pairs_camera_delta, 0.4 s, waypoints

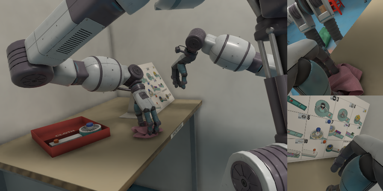R 192 -57 1124, 8 97 22, -38 -17 91, 32, tips 22 32 153, 30 84 155, 6 84 154. L 13 144 923, 10 97 21, -54 -12 83, 42, tips 21 -27 153, 30 -91 154, 6 -89 154. Base. Camera 358, -8 -97 -21

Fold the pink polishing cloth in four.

R: position x=+0 y=+0 z=+0 thumb thumb_x=+0 thumb_y=+0 thumb_z=+0 index index_x=+0 index_y=+0 index_z=+0 middle middle_x=+0 middle_y=+0 middle_z=+0 | L: position x=-3 y=-2 z=+4 rotation rx=+3.0 ry=-0.7 rz=+1.7 grip=+7 thumb thumb_x=+0 thumb_y=+3 thumb_z=+0 index index_x=+0 index_y=-1 index_z=+0 middle middle_x=+0 middle_y=-3 middle_z=+1 | base forward=+1 left=+0 turn_left=+0.0
